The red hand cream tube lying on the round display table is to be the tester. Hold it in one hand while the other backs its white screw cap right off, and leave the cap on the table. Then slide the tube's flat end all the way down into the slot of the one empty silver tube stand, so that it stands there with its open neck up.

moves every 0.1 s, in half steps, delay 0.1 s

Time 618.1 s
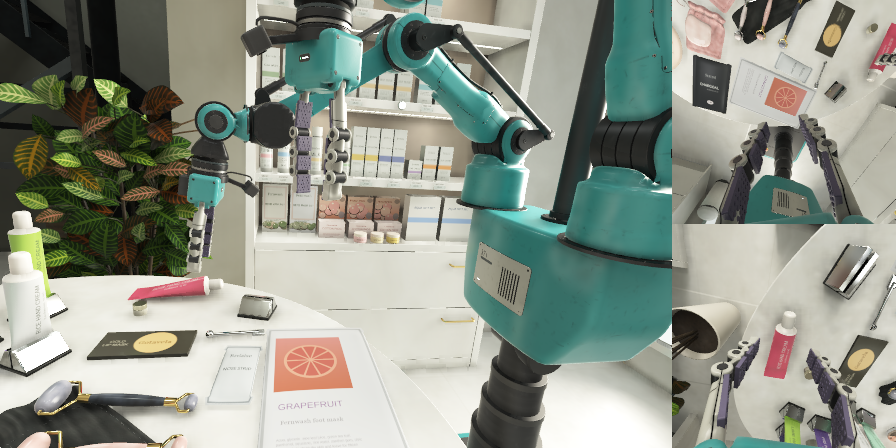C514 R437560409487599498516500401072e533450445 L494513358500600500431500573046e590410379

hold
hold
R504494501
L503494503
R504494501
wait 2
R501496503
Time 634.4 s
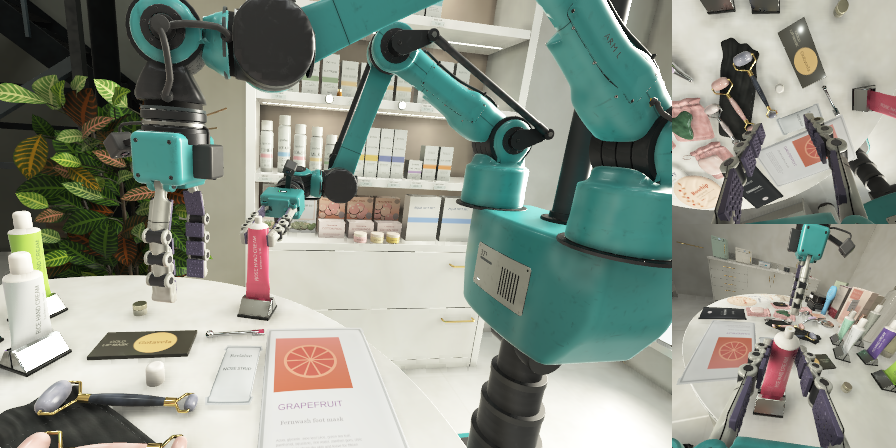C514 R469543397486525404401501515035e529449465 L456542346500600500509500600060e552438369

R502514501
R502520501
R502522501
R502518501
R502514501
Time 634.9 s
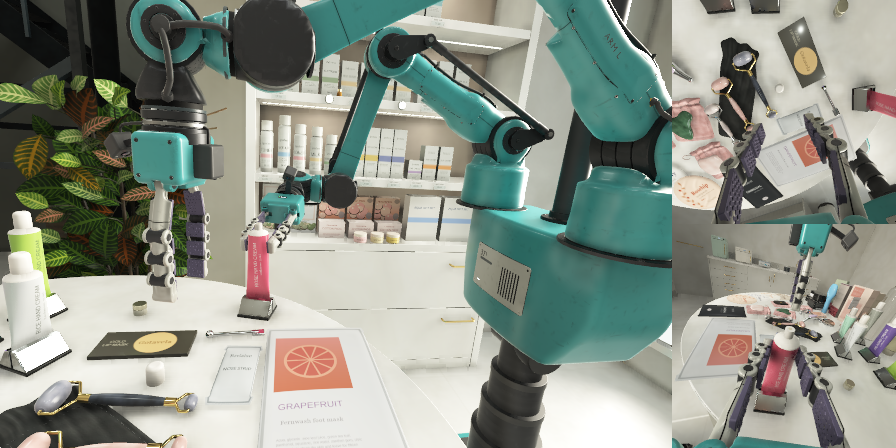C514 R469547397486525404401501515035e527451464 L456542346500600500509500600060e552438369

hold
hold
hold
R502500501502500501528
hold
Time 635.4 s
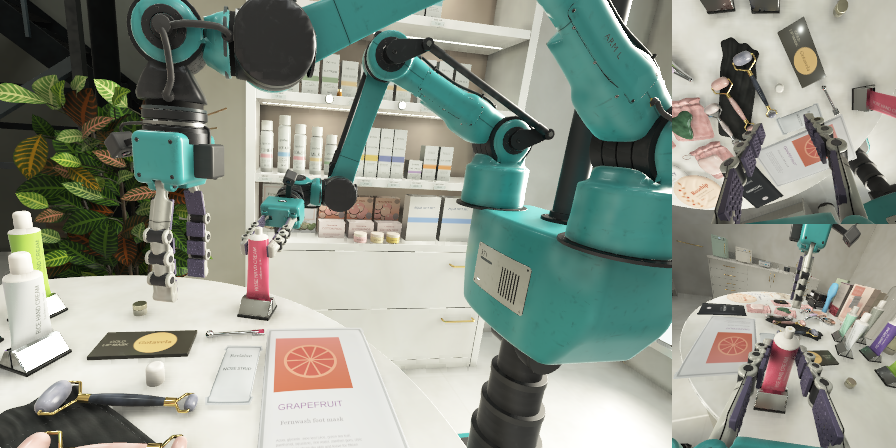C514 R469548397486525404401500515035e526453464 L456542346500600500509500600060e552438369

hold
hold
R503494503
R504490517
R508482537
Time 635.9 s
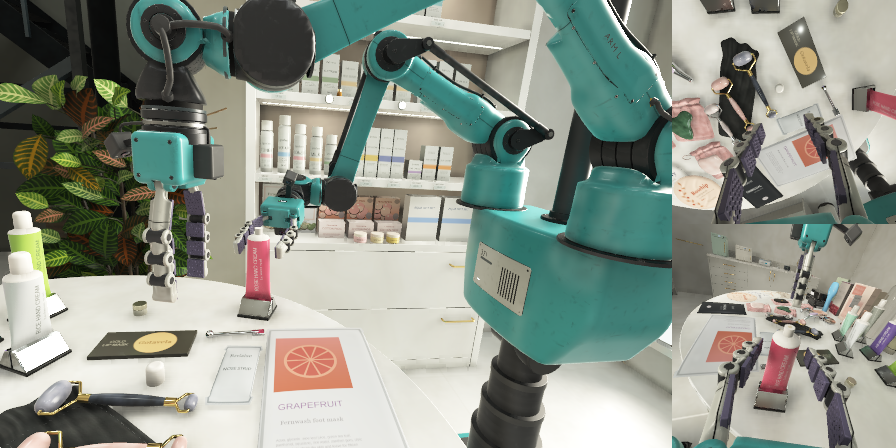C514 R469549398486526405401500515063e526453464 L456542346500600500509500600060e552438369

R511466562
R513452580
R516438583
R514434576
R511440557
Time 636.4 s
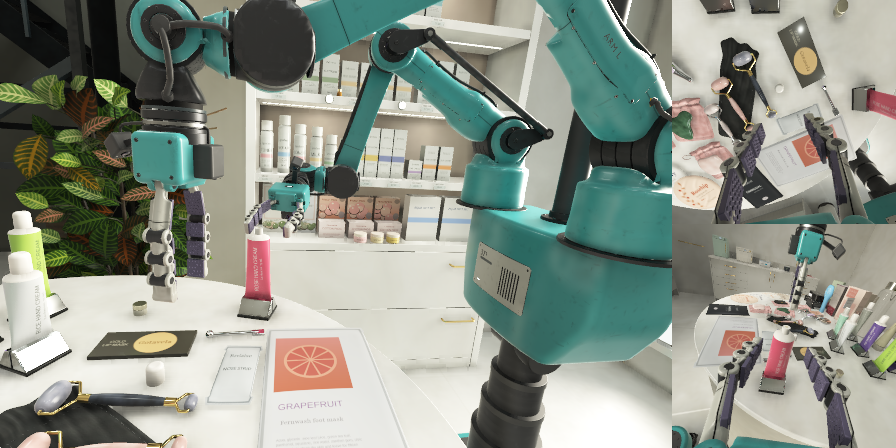C514 R471541410485526405401500515063e529447471 L456542346500600500509500600060e552438369

R508452541
R506468524
hold
hold
hold
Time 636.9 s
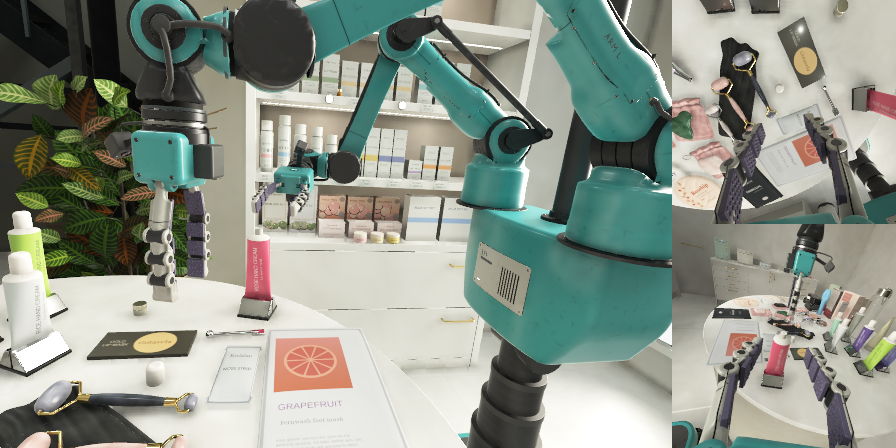C514 R472534417486526405401500515063e534440476 L456542346500600500509500600060e552438369

hold
hold
hold
hold
hold
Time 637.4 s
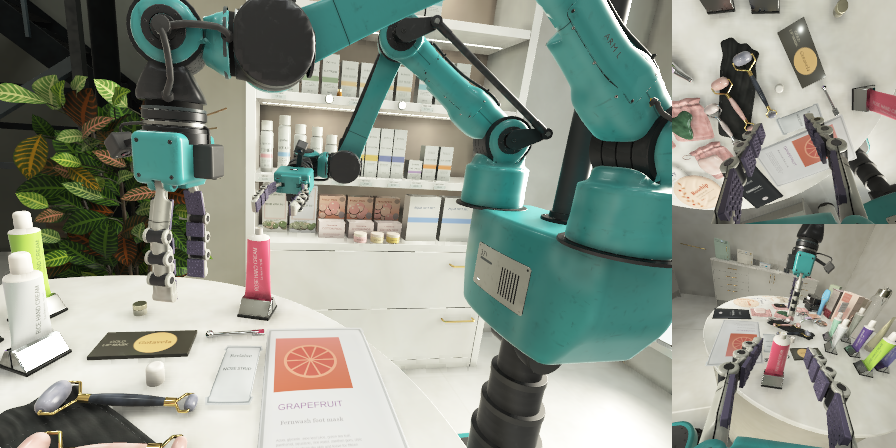C514 R472534417486526405401500515063e534440476 L456542346500600500509500600060e552438369

hold
hold
hold
hold
hold
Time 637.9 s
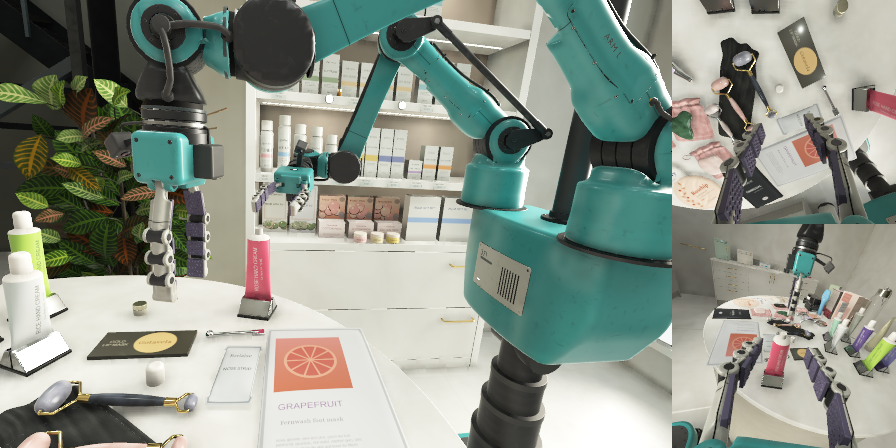C514 R472534417486526405401500515063e534440476 L456542346500600500509500600060e552438369

done
